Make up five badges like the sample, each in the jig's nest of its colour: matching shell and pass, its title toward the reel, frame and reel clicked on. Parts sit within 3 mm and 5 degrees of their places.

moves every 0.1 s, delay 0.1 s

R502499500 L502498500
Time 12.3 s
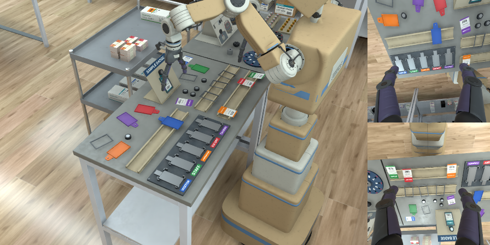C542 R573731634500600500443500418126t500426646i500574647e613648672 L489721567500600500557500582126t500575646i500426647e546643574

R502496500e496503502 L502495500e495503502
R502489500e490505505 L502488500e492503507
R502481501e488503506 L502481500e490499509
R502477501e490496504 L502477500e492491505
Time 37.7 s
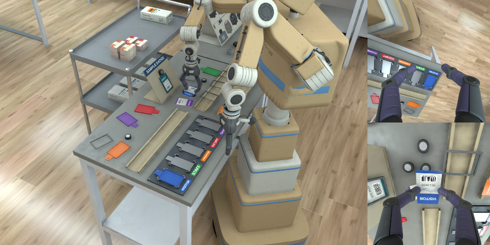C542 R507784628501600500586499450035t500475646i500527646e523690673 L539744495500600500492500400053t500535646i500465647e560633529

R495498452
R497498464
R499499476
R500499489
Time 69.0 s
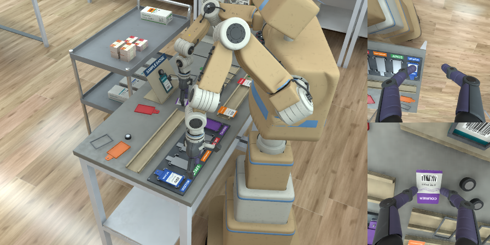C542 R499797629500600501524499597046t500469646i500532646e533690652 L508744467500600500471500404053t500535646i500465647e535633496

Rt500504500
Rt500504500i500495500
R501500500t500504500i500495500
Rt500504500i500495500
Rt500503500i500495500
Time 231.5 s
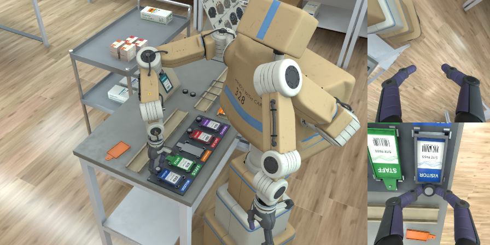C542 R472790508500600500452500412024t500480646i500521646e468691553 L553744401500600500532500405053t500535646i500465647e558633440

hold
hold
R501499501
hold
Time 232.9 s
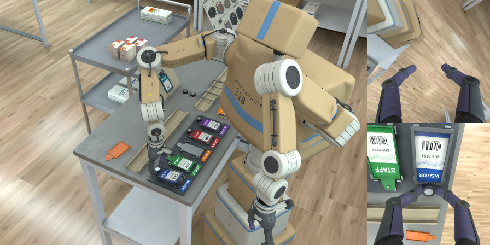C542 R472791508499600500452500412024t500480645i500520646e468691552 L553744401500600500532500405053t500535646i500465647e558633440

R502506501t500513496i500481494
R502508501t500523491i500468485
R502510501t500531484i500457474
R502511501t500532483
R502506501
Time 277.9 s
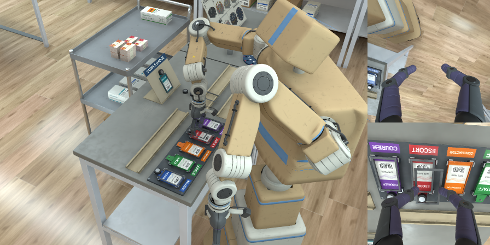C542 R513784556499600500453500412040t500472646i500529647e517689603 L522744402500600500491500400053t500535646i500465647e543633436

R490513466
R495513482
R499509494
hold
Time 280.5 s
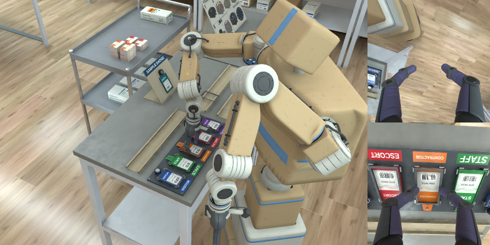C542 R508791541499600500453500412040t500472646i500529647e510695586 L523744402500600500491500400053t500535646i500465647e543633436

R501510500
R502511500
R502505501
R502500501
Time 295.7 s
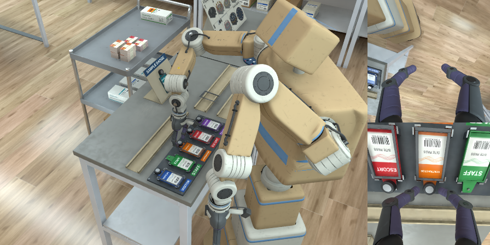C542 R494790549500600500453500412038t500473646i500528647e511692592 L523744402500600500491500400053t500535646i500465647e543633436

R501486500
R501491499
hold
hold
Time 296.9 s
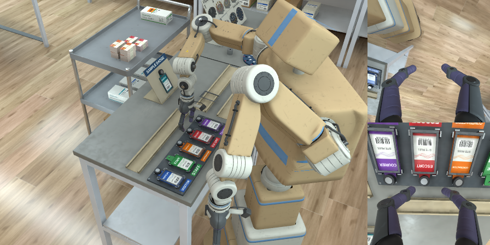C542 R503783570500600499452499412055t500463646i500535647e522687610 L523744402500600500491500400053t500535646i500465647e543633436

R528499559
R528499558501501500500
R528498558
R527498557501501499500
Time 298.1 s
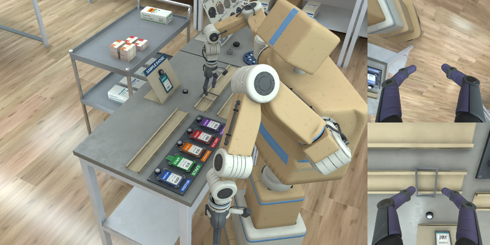C542 R532785635500600500449500414055t500463646i500536647e577685637 L523744402500600500491500400053t500535646i500465647e543633435

R502502501
hold
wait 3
R501498498
hold
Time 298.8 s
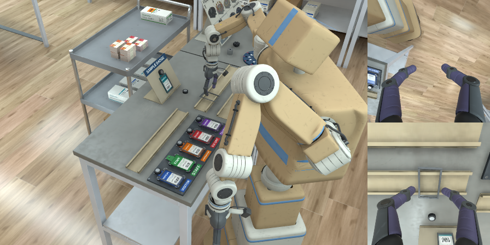C542 R532786637500600500449500414055t500463646i500536647e576685637 L523744402500600500491500400053t500535646i500465647e543633435

hold
hold
R501505499
R501512499
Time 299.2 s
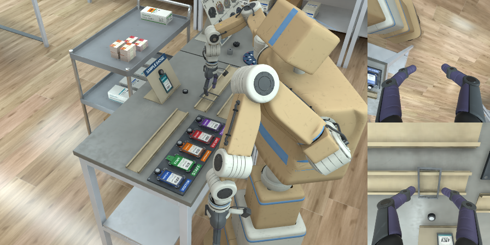C542 R532786636500600500449500414055t500463646i500536647e576685637 L523744402500600500491500400053t500535646i500465647e543633435

R501515499500501501500
R500512499
R501507498
hold
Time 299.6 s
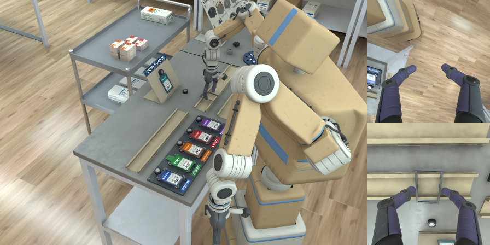C542 R532793636500600500448500414055t500463646i500536647e573685636 L523744402500600500491500400053t500535646i500465647e543633435

R501498499
hold
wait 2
R501498500t500512500i500488500
R500498500
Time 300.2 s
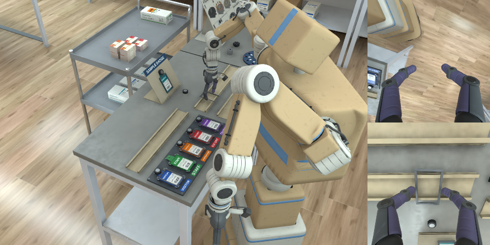C542 R532793636499600500448500414055t500463646i500536647e573685636 L523744402500600500491500400053t500535646i500465647e543633435

Rt500505500i500496500
R501499500t500505499i500490498
Rt500512496i500482494
Rt500516495i500476492
R501498499
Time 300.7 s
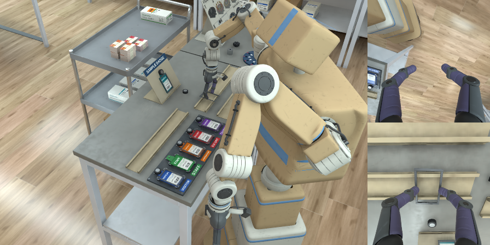C542 R532793636499600500448500414040t500471646i500529647e573685636 L523744402500600500491500400053t500535646i500465647e543633435

R501494499
R501490499
R502486499
R501485499e507502500 Le499500500
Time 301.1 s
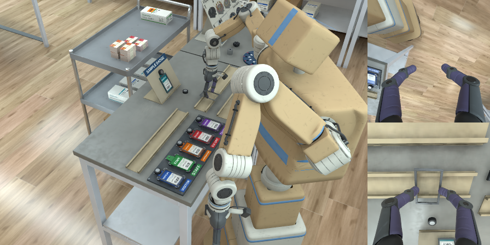C542 R532790636499600500448500414040t500471646i500529647e575685637 L523744402500600500491500400053t500535646i500465647e543633435

R501489499
hold
hold
hold
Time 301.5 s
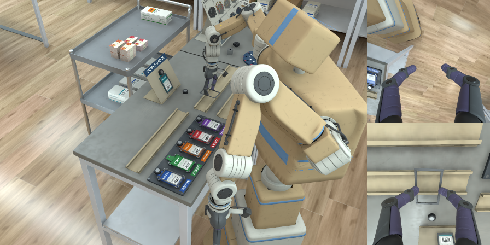C542 R532787636499600500448500414040t500471646i500529647e577686637 L523744402500600500491500400053t500535646i500465647e543633435

R498496490
R495493479
R490490464
R487489454500499500500
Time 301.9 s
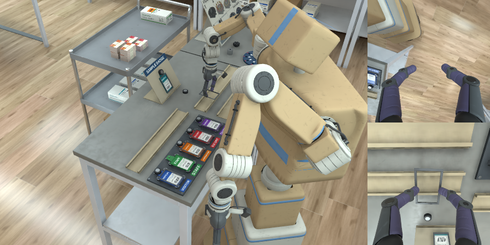C542 R530786631499600500448500414040t500471646i500529647e576685637 L523744402500600500491500400053t500535646i500465647e543633435

R484491445
R482494440
R482497439499499500500
R482498438e443500483
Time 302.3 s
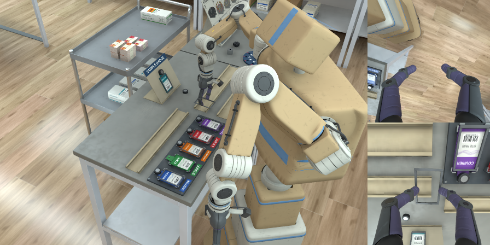C542 R523783608499600501449500414040t500471646i500529647e563685635 L523744402500600500491500400053t500535646i500465647e543633435

R483499438e439498476
R482498438
R482498438
R482498438499499500500
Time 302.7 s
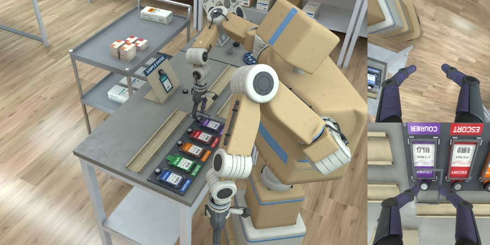C542 R516783582499600500450500413040t500471646i500529647e539685625 L522744402500600500491500400053t500535646i500465647e543633435

R483499439
R482498438
R482498437e461502444
R483498439500499500500e468502442
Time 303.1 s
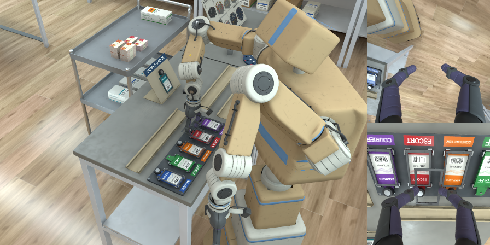C542 R507783554500600500451500413040t500471646i500529647e515687599 L522744402500600500491500400053t500535646i500465647e543633436

R482499438e474503441
R483501439500499501500e481506442
R484505445e487505445
R486509452499499501500
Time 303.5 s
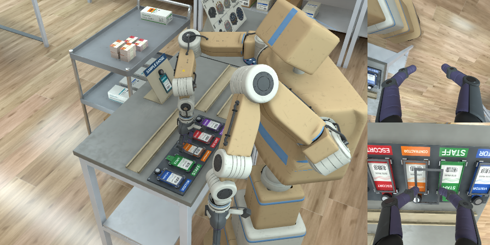C542 R501784532500600500452500412040t500471646i500529647e507688581 L523744402500600500491500400053t500535646i500465647e543633436

R491512468
R496512484
R499508496
hold
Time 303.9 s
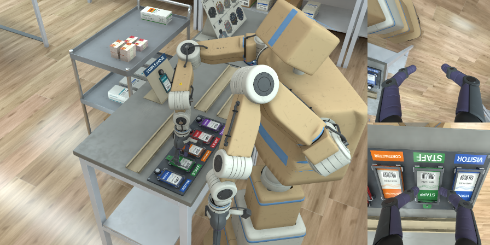C542 R497789520500600500452500412040t500471646i500529647e506693565 L523744402500600500491500400053t500535646i500465647e543633436

hold
hold
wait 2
R501499501
R501499502
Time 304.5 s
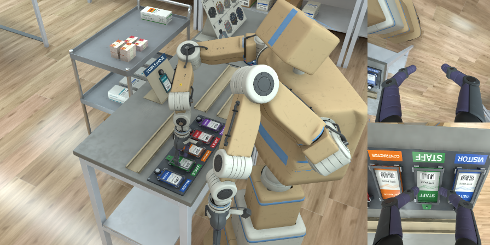C542 R497790520499600500452499412040t500471646i500529647e506693566 L523744402500600500491500400053t500535646i500465647e543633436

hold
hold
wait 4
R502502500
R502506500
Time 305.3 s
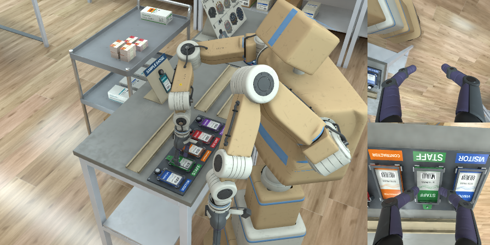C542 R497790520499600500452499412040t500471646i500529647e506693566 L523744402500600500491500400053t500535646i500465647e543633436

R501508500
R501508501
R501509501
R501510501
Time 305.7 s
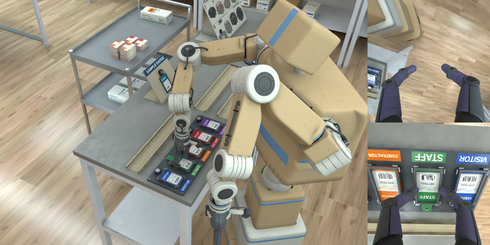C542 R497792520499600500452499412041t500471646i500528646e506694565 L523744402500600500491500400053t500535646i500465647e543633436

R502505501
R502500502
R502496502
R502494502
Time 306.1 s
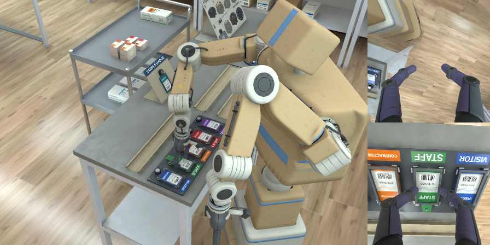C542 R497792520499600500452499412040t500470646i500528646e506694565 L522744402500600500491500400053t500535646i500465647e543633436

hold
hold
R501498500501500500500
R501498500
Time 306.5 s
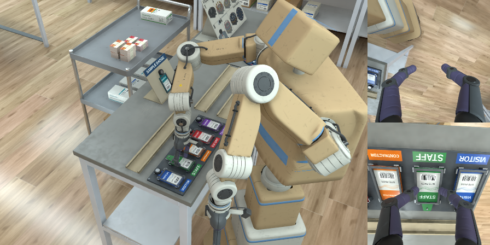C542 R497791520499600500452499412040t500471646i500528647e506694566 L523744402500600500491500400053t500535646i500465647e543633436

hold
hold
R501500501t500514496i500479493
R501501501t500505498i500490497
R502501500t500496500i500503500
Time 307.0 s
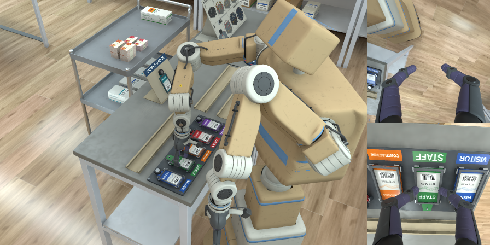C542 R497791520499600500452500412040t500471646i500528647e506694565 L523744402500600500491500400053t500535646i500465647e543633436

R502500500t500492500i500508500
Rt500491501i500509500
R501498501t500495500i500506500
R501497501t500499500i500502500
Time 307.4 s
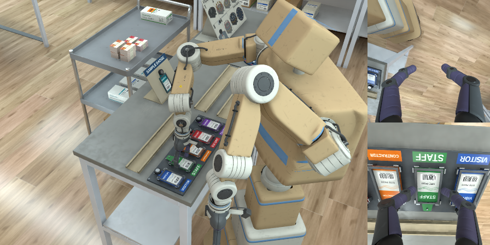C542 R497791520499600500452500412055t500463646i500535647e506694565 L523744402500600500491500400053t500535646i500465647e543633436

R501495500
R501491500
R501487500
R501486500
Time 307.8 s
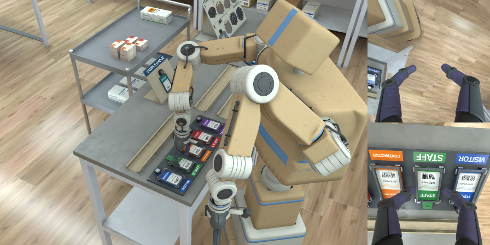C542 R497789520499600500452500412056t500463646i500536647e506693565 L523744402500600500491500400053t500535646i500465647e543633436

R501487500
hold
hold
hold
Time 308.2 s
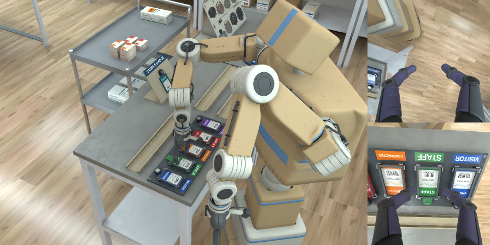C542 R497785520499600500452500412056t500463646i500536647e505690566 L523744402500600500491500400053t500535646i500465647e543633436

R502497510t500505500i500495500
R502495521500501500500
R502494536500503500500t500505500i500495500
R503495547500504500500t500502500e507492542
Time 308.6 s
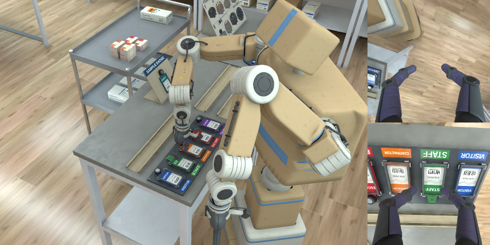C542 R497784526499600500451500413048t500468646i500532647e506690570 L523744402500600500491500400053t500535646i500465647e543633436

R504496555500504500500t500507499i500490498
R504497560500505500500t500503499i500495499
R504498562500505500500t500509498i500488497
R504498563500505499500t500498501i500503501
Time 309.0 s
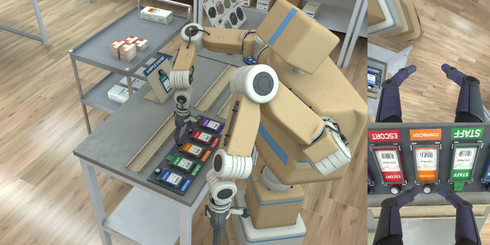C542 R498783549498600500446499416036t500473645i500525646e510687590 L523744402500600500491500400053t500535646i500465647e543633436

R504499563500505499500
R503499563500505500500e531494541
R504499562501504500500
R503498561501504500500
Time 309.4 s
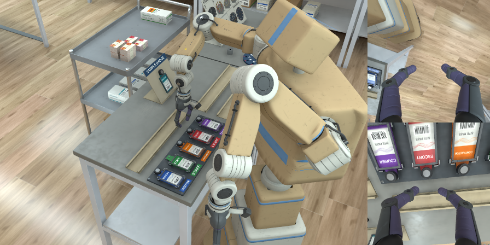C542 R499783575499600499440499420040t500471646i500528646e523685612 L523744402500600500491500400053t500535646i500465647e543633435

R504498562501505500500i500501500
R504498562500505500500
R504498562500505500500
R504498562501505500500
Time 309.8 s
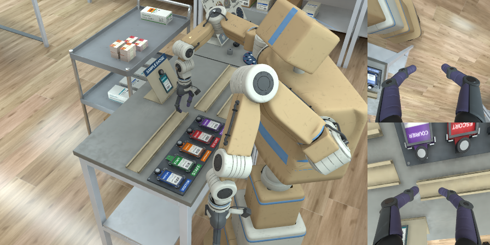C542 R499783602500600499435499424041t500471646i500529646e537685624 L523744402500600500491500400053t500535646i500465647e543633435

R503498560501505500500
R503499561501505500500
R504500562501505500500
R504501559501504500500e497500498
